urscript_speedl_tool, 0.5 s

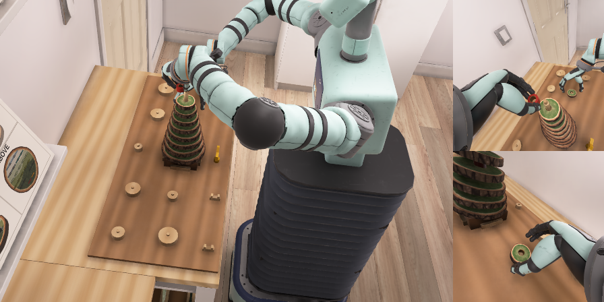R -11 1029 1171, 12 91 -39, -95 0 -30, 62, tips 12 2 104, 20 77 105, 6 77 106. L -43 784 982, 21 93 29, 81 0 -58, 19, tips 13 -22 105, 18 -53 106, 3 -53 105. Base. Camera 1083, 7 72 69, 99 -10 0

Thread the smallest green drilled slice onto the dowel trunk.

speedl(in_tool([0.000, 0.000, 0.000, 0.00, 0.00, 0.00]), a=5) # right
rq_move(58) # right
set_thumb([0.000, 0.000, 0.000]) # right
set_index([0.000, 0.000, 0.000]) # right
set_middle([0.000, 0.000, 0.000]) # right
speedl(in_tool([0.001, -0.002, 0.001, 0.00, 0.00, -0.02]), a=5) # left
rq_move(204) # left
set_thumb([0.000, 0.000, 0.000]) # left
set_index([0.000, 0.000, 0.000]) # left
set_middle([0.000, 0.000, 0.000]) # left
set_base([0.000, 0.000, 0.000])
